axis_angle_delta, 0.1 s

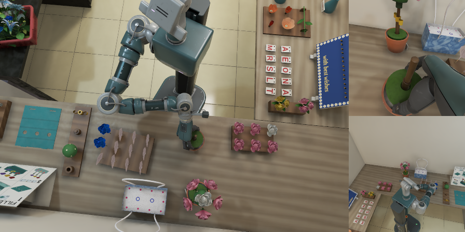R 325 254 120, -6 44 -90, 99 12 -1, 81, tips 16 -1 124, 23 93 126, 7 95 125, -10 41 59, -22 40 53. Base. Camera 495 241 1238, -19 -11 -97, -49 87 0

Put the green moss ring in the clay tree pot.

position: 0.0 -0.1 -1.5; rotation: 0.49 0.11 -0.86 0.1; gripper: 6.6; thumb: 0.0 0.4 0.1; index: 0.1 -0.3 0.0; middle: 0.0 -0.2 0.0; ring: 0.0 0.0 0.0; little: 0.0 0.0 0.0
